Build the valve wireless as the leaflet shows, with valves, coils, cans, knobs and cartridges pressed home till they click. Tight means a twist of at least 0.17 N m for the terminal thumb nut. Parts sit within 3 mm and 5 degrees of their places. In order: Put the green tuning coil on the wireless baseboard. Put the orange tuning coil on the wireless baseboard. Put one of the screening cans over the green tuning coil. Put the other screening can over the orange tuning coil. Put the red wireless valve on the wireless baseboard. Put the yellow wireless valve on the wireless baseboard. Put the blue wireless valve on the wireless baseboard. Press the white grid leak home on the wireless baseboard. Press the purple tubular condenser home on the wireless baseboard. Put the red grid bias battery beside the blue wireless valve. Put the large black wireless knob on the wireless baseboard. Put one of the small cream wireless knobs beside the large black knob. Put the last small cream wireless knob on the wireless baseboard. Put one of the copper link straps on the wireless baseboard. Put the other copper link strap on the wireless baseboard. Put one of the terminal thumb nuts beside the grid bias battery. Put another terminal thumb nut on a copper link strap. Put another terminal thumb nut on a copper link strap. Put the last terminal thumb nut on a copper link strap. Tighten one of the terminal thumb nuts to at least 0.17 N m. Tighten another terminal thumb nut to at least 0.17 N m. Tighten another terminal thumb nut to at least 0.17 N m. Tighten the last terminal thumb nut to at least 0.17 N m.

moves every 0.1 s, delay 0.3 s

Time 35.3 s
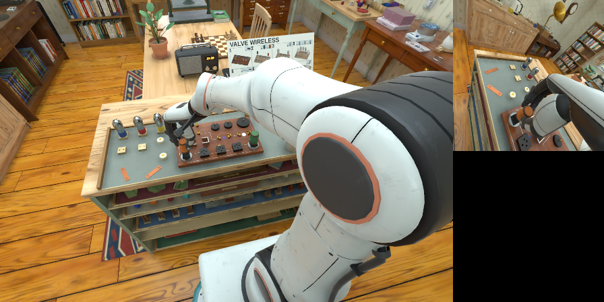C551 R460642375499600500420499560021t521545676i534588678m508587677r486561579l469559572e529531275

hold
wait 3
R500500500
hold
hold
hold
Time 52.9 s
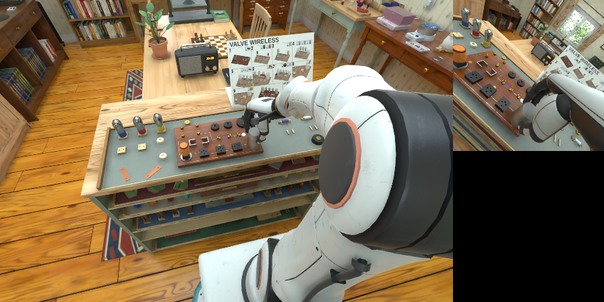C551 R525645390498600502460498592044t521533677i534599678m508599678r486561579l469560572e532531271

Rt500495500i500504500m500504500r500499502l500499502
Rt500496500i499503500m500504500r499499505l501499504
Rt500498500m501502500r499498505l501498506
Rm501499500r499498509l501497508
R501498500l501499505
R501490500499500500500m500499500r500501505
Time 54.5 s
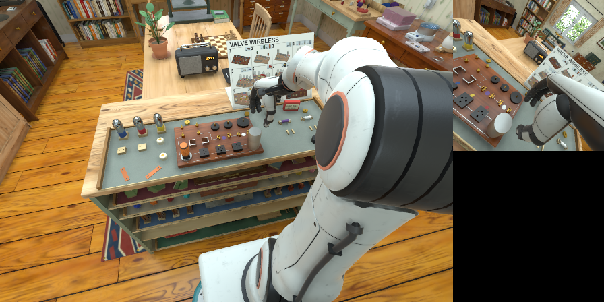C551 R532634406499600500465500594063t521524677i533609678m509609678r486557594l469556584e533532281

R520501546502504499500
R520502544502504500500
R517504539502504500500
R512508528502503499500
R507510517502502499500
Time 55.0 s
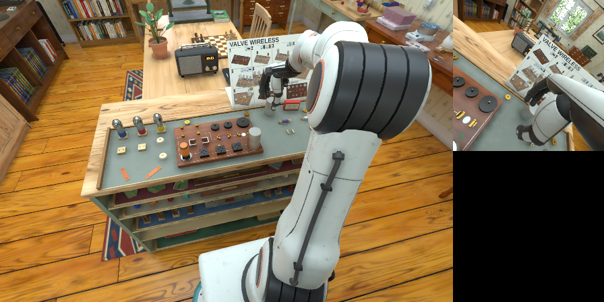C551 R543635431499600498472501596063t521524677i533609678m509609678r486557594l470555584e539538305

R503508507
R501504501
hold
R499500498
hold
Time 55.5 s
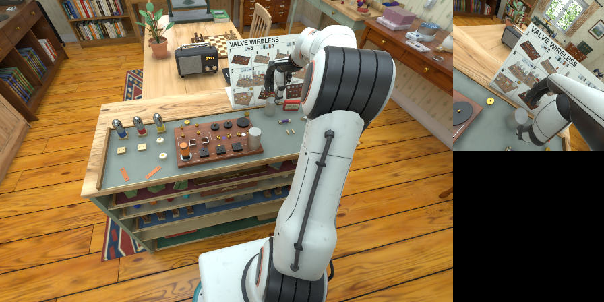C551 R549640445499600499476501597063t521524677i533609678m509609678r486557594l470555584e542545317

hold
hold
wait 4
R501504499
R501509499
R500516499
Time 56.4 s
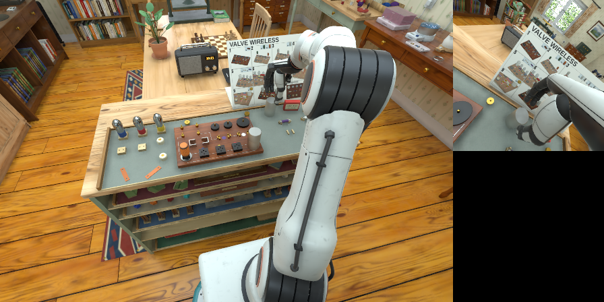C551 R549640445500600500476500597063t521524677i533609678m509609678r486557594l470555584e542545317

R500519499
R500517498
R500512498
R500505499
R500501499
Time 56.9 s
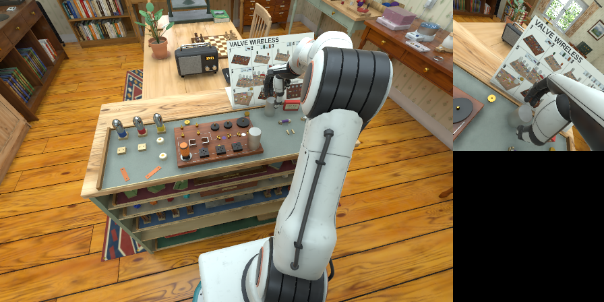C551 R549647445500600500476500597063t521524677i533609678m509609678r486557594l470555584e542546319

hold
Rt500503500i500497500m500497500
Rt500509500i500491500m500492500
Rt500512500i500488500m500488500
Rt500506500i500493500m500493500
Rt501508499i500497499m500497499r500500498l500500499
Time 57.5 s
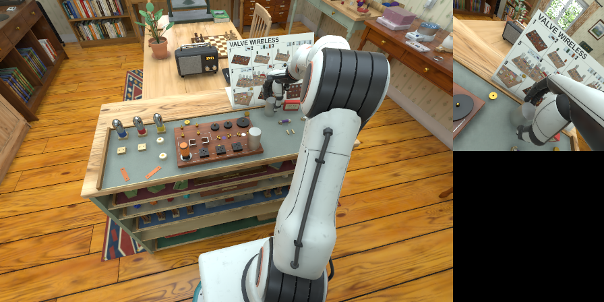C551 R549650445500600500476500597062t521525677i533609678m509608678r486557594l470555584e543547319

Rt502523494i499490497m500492496r500500496l500501497
Rt503537488i498483495m499485494r500500496l501501496
Rt503537488i498481495m499483494r500500496l501501496
R499497499t503538488i497478495m499481494r500500496l501501497
R498490498r500500496l501501497
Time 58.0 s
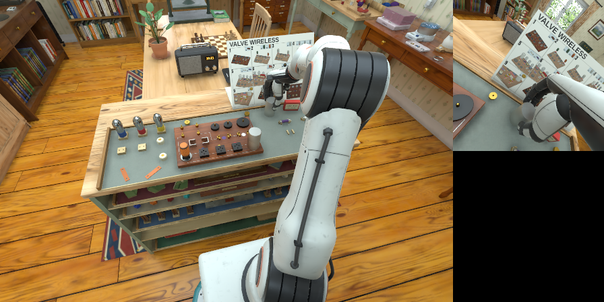C551 R549650445500600500476500597044t522534676i534600678m509599677r486557592l470556583e543547319

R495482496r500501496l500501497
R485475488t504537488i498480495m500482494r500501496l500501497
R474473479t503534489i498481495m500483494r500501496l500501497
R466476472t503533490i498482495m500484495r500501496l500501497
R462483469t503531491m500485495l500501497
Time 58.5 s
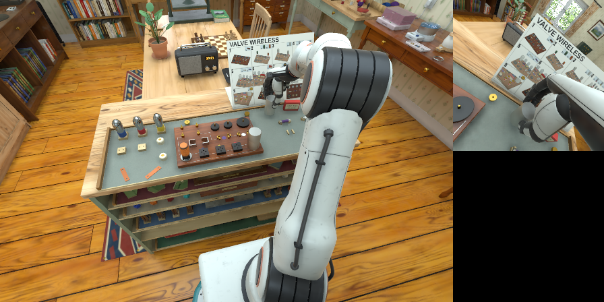C551 R548647444500600500476500597042t521535676i534600678m508598677r486557586l470558577e542546317

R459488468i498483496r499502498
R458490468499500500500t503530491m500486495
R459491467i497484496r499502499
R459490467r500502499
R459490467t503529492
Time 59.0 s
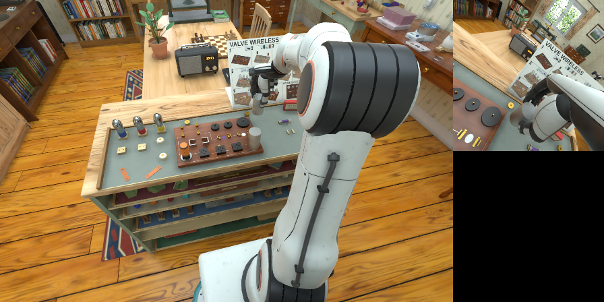C551 R530636430500600501476499597042t521535676i535599678m509599678r486559581l469559573e535537301

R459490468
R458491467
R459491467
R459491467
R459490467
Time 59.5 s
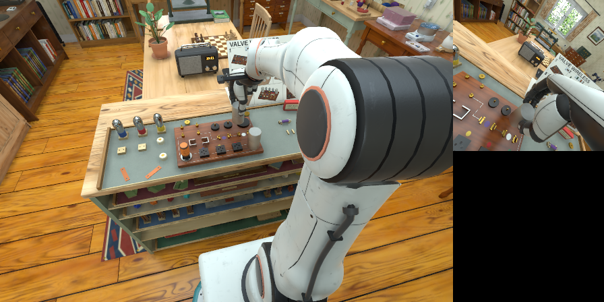C551 R508631412500600501477499597042t521535676i534599678m509599678r486561580l469559572e530532283

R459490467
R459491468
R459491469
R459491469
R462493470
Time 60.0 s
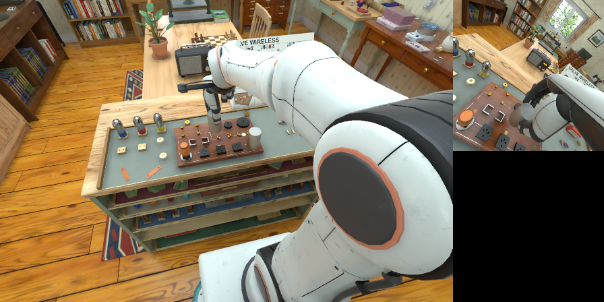C551 R485626394501600501477499597042t521535676i534599678m509599678r486561580l469559572e532531269

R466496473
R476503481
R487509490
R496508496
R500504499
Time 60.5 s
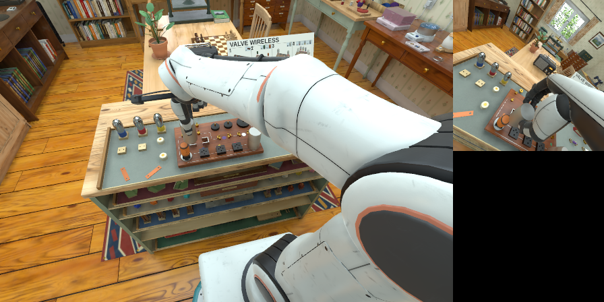C551 R464622377501600501477499597042t521535676i534599678m509599678r486561580l469559572e536531264

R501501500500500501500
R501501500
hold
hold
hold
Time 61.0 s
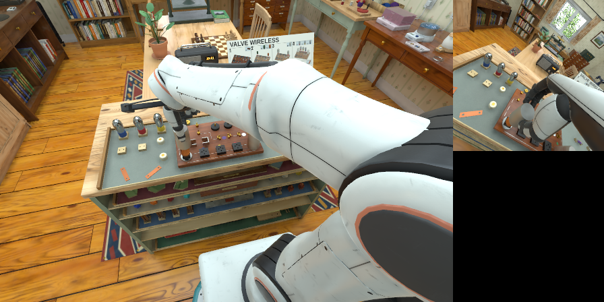C551 R461625374500600500476500597042t521535676i534599678m509599678r486561580l469559572e535531265

R501500500
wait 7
R502500500500500501500
R502502500500500502500
R502509500
R501516500500500501500
R501524500
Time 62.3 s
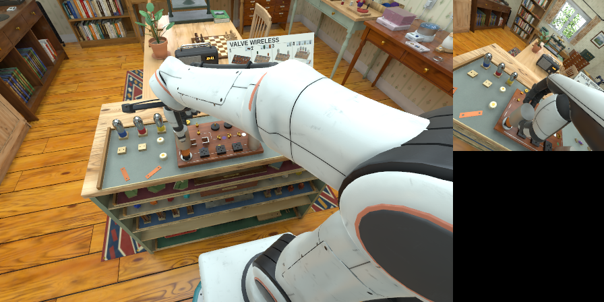C551 R461626375499600500476500597042t521535676i534599678m509599678r486561580l469559572e535531265

R501528500
R501526499
R501521499i497483496
R501513500
R501509500
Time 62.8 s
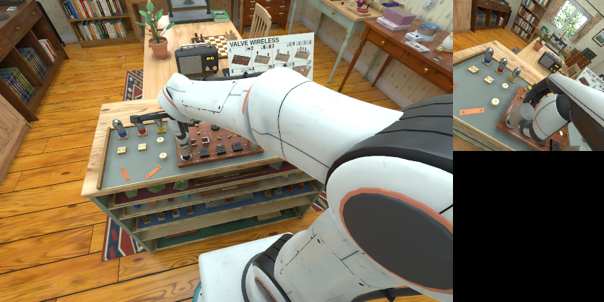C551 R461636375498600500476500597042t521535676i534599678m509599678r486561580l469559572e533531268

R501508499t504530491
R501509500
R502512500t504533490i497483495
R502515500t503536488i498482495m499484494
R502517500t503540487i498482495m499484494
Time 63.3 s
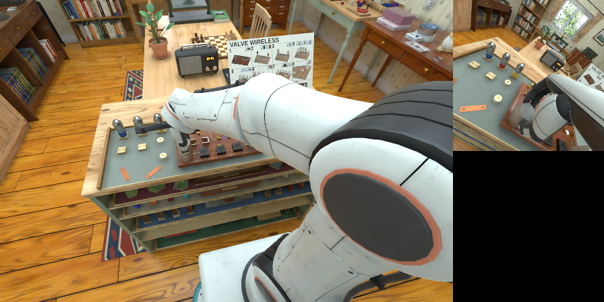C551 R461643375497600500476499597042t522535676i534599678m509598677r486561580l469559572e531531271

R503519500m500484495
R503518500
R503516500
R503511500
R503506499
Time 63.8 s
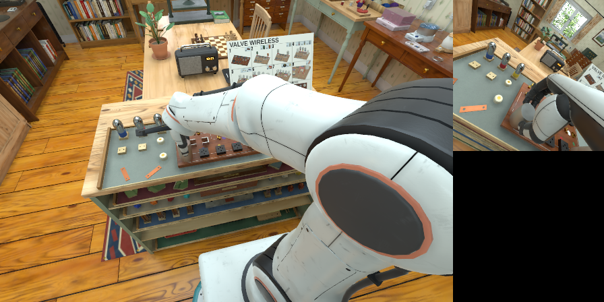C551 R460645375497600501476498597042t521533676i534596677m508596675r486561580l469559572e530531272

R503503500
R502501500
R502500500
hold
Rt503539488i497484496m499485496
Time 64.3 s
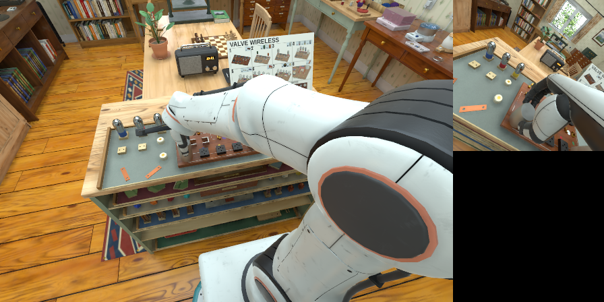C551 R461644375497600501477499597042t522533676i535597677m509596675r486561580l469559572e531531271

hold
Rt503537489i497485496m500486496
R503500500
R503499500t503535490m500487496
hold
R502499500t502534490
Ri497486496
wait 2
R503492500
R503486500
R502479501
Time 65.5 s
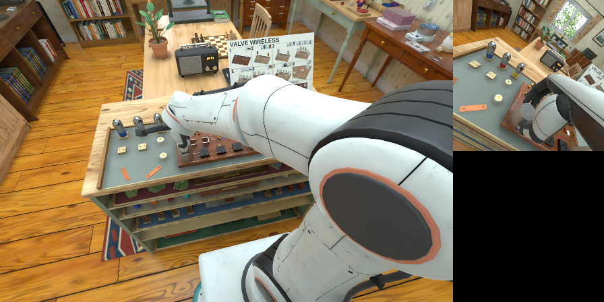C551 R461644374498600501476499597042t522533676i534597677m508596676r486561580l469559572e531531271

R501475501
R500474500
R499474499
R497473499
R497473499
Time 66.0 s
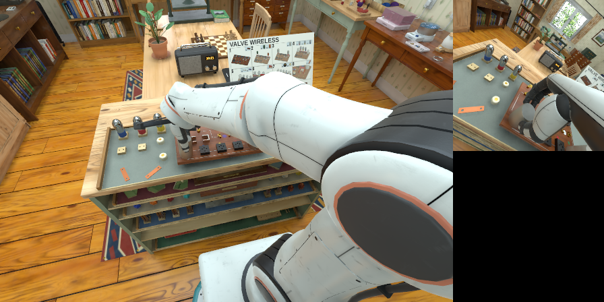C551 R462638374498600500477499597042t520534676i533598677m508598677r486561580l469559572e533531268

R498474499
R498477499t503531491i498485497m501486495
R499478499
hold
Rt502529492
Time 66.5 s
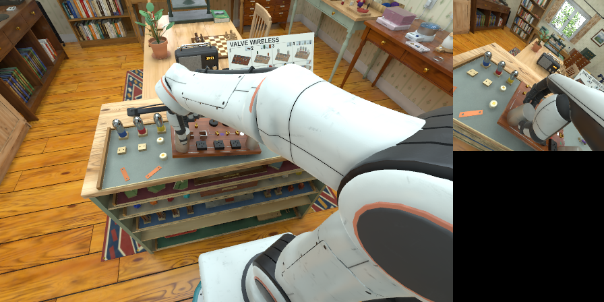C551 R462628374498600500477500597042t521535676i533599677m508598678r486561580l469559572e535531265

Rt502527492
Ri498485496
Rt502526493m500486495
Rt502527493m500486494
Rt502528492m500485494
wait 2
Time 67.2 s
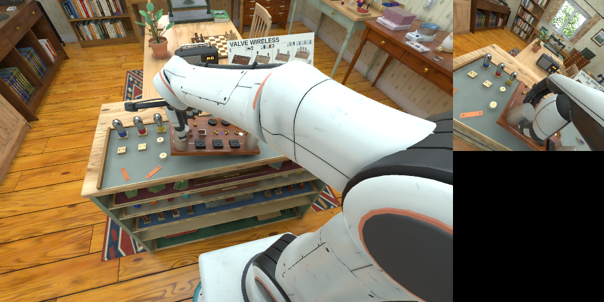C551 R461626374498600499477500597043t521535676i534599678m508599679r486561580l469559572e536531264

R498495499
R496499498
R495502497
R495504497
R495505497
R496505497
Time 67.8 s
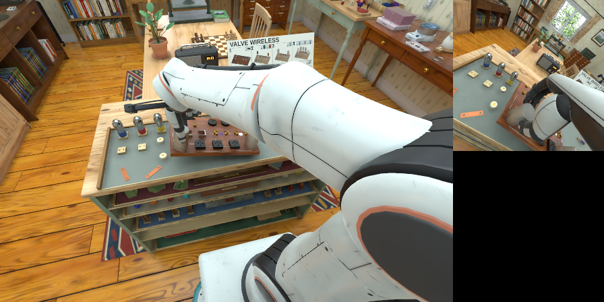C551 R461627374498600499477500597043t521535676i534599678m508599678r486561580l469559572e535531265

R497506497
R498506498t502530491
R500507499i498485496
R502508500
R504509501t501531491
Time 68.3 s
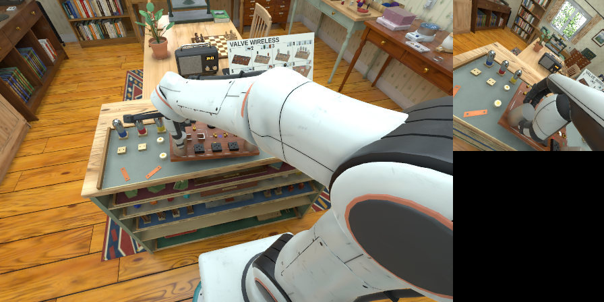C551 R458633373498600500477499597043t521535676i534599678m508598678r486561580l469559572e534531267

R505509501t500532490
R506507502
R506505502
R505503502
R505503501
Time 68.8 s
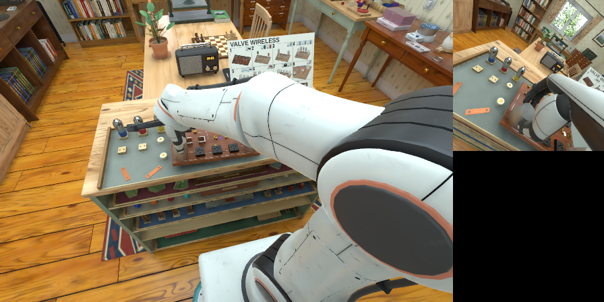C551 R458640373498600500476499597042t522534677i534599678m509597677r486561580l469559572e532531269

R505502501
R506502502t500534490i498485497
hold
R504500501
R504500501t500533490m500488496
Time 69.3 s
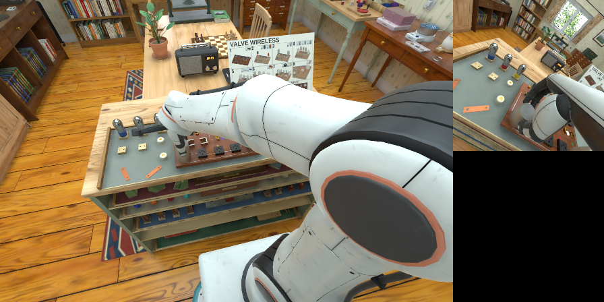C551 R459643373498600501476499597042t522534677i534598678m509597677r486561580l469559572e531531271

Rt500532491m500489497
Rt500530492i497487497
R503499500
R502498499
Ri498488497m500490497
hold
Rt500529492
Rt500528492
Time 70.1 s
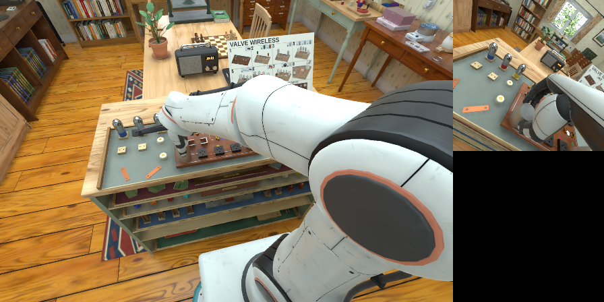C551 R459643373498600501476499597043t522533677i534598678m509597677r486561580l469559572e531531271

Rm500490497
hold
R501495500500500500500
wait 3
R501495499500500500500
hold
hold
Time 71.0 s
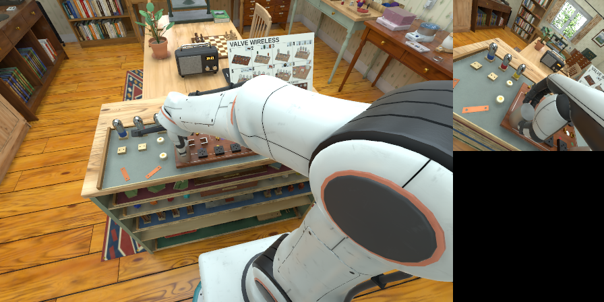C551 R459643373498600501476498597043t522533677i534598678m509597677r486561580l469559572e531531270

hold
R501495499500500500500
hold
hold
hold
hold
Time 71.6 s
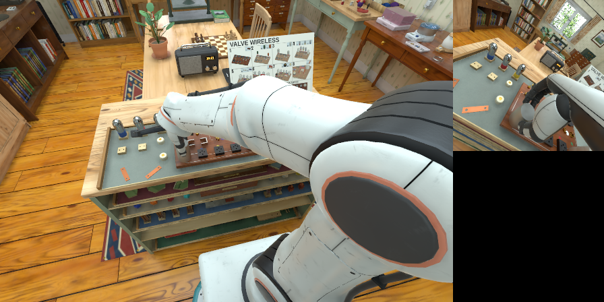C551 R459643373498600502477498597043t522534677i534598678m509598677r486561580l469559572e531531270

R501500499t500516497i499493499m500495499l499500500
Rt500501500i500499500m500499500r501500500
Rt500499500i500501500m500501500
Rt500499500i500502500m500501500
Rt500499500i500502500m500502500r499500500l501500500
Rt500498500i500502500m500502500
Rt500496500i499504500m500505500r499498503l502498503
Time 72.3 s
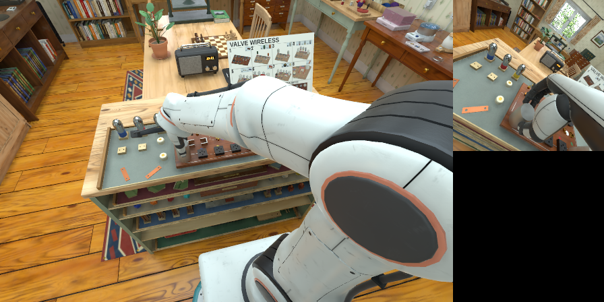C551 R459643373498600502477498597046t522532677i535599679m509599678r487561580l468559572e531531270

Rt500497500r500495505l501499505
Rm500502500r500498508l501497508
R501499500t500500499r500499505l500499505
R502496500499500500500i500500499r500500503l500500504
R502490500498500501500t500501500r500500503l501500502
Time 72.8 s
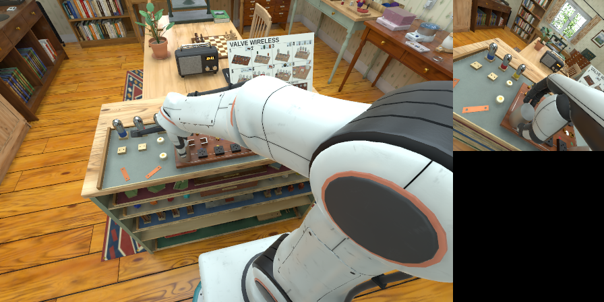C551 R459643373498600502477498597054t521528677i534604679m509604678r486558583l469558575e531531270

R499484502499499501500r500500503l501500502
R494478505500498500500r500500503l500500502
R485478512500496499500t500503500i500497500m500497500r500500504l501499503
R472484521500494499500t500507499r500500502l501499501
R463492527500493499500t500501500i500500501m500499500r500500502l501499501
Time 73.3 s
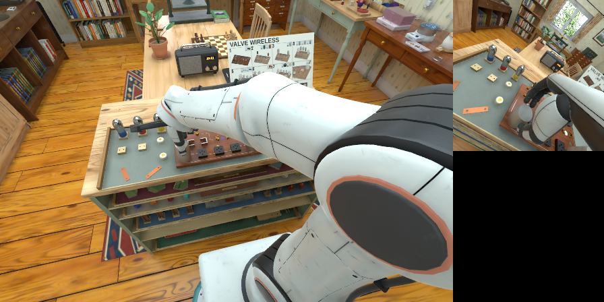C551 R459639374497600500476499597054t521529677i534604678m509604678r486557590l470556582e532531269

R459496529500492500500t500503500i500499500m500499500
R459498530500492501500t501511498i499494499m500494499r500501497l500500498
R459498531501492501500t500502500i500498500m500499500r499500500l500500501
R459497531501492501500t499496500r500500501l500500501
R459497530501493501500m500503501
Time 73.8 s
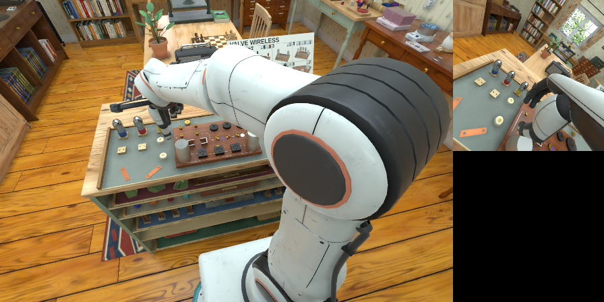C551 R443632385500600499465501594048t521532676i534603678m509602678r486557594l470555584e522532281

R460498529502493501500
R460499529502492501500
R467501524502493502500
R479506517501496502500
R489508509501498502500
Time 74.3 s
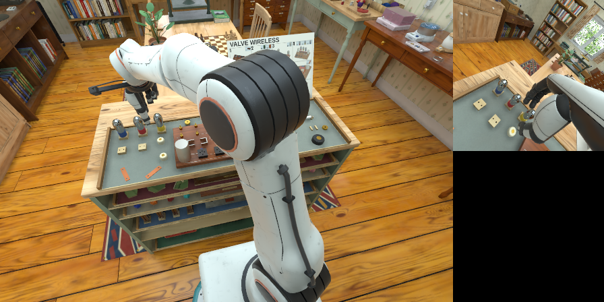C551 R419632401501600499451502587047t521532676i534601678m509601678r486557594l470555585e506540300

R496506504
R501502500
R502501499501500501500
hold
hold
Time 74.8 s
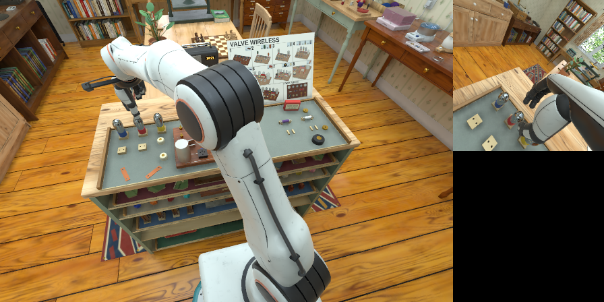C551 R408635409500600499445501583047t521532676i534601678m509601678r486557594l470555585e498548309

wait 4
R502498499
hold
hold
hold
R501505500
R501511500
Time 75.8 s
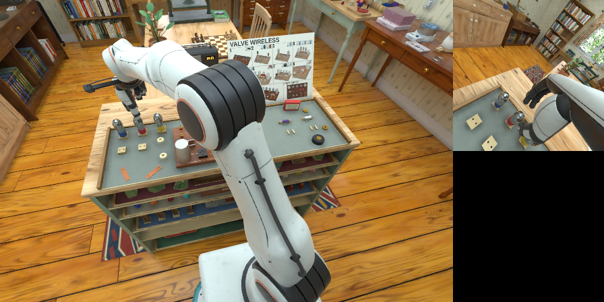C551 R408636409500600500445500583047t521532676i534601678m509601678r486557594l470555585e498547309

R501519499
R502522499
R501520499
R501513499t500502501i500497500m500497500
R501506499t500508501i500491500m500491500
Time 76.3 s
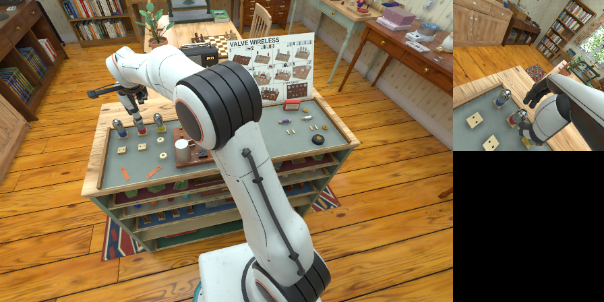C551 R408642409500600500445500583047t521532676i534601678m509601678r486557594l470555585e497548310

Rt500512500i500488500m500488500
Rt500513500i500488500m500488500
Rt501504499i500498499m500498499
Rt502518494i498492497m500494496r500500497l500501497
Rt504533488i497486494m499488493r500500496l501500496
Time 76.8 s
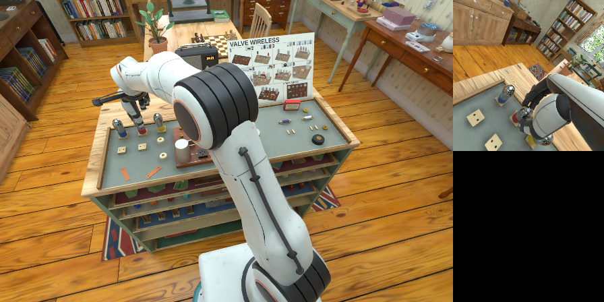C551 R408648409500600500445500583030t521540677i534592679m509591678r486557594l470555585e496549311

Rt504538485i497481493m499484492r500500496l501501496
R501497499t504538486i497478493m499482493r500500496l501501496
R502490499500501500500t503531489i497481494m500485494r500500496
R503482499500504500500t502526492i498484496m500488496r499500496l501501497
R508476495500512500500r499501496l500501497
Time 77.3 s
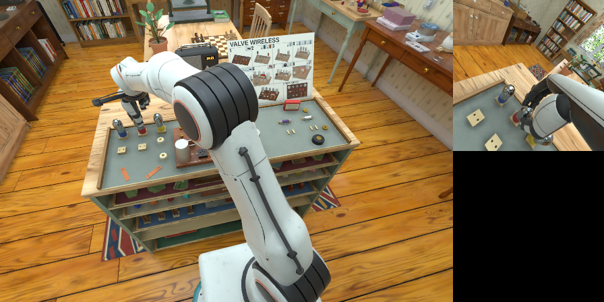C551 R408648409500600500445500583026t522543676i534592678m508590677r486557589l470556581e496549311

R514475491500521500500t503530490i497482495m499486495r500501496l500501497
R522479487501527500500t504534487i496480493m499484493r500501496l500501497
R529485484501530499500t504538485i496479492m499482492r500501497l500501497
R533490482500531499500r499502498
R533494481499531498500i497479493r499502498l500501498
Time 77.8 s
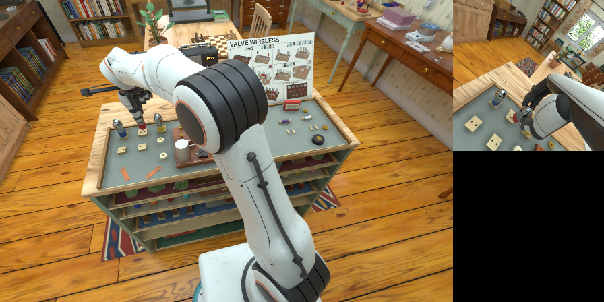C551 R412638407499600500466500594026t521543676i534591678m508590678r486558583l469558575e499546306

R534497482499531498500
R535498482500531498500
R536498483499531498500
R535498483499531498500
R536499485499531498500
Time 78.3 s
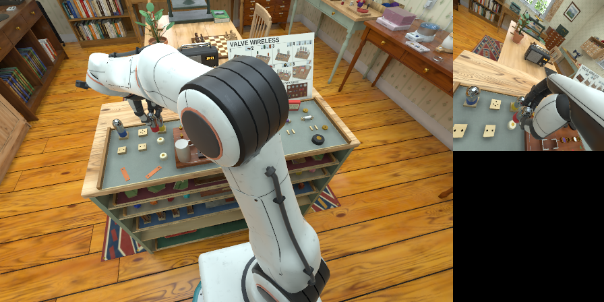C551 R430634398498600501524500597026t521543676i534591678m508590677r485560580l469560572e502541297

R537500486498531498500
R537500487498531498500
R537499488499531499500
R538499489499532499500
R539499491498531499500
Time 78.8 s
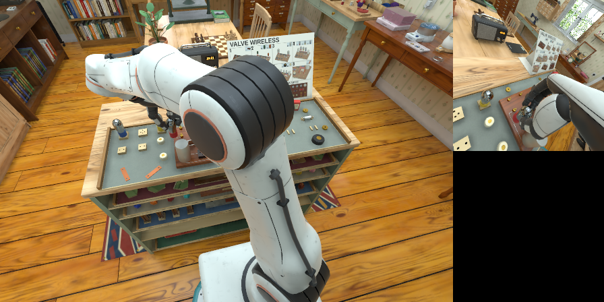C551 R449633390499600501574500568026t521543676i534591678m508590677r485560580l469560572e503540296

R538499492498531499500
R539499493498531499500
R539500494498532499500
R539500495499532499500
R539499496499531499500
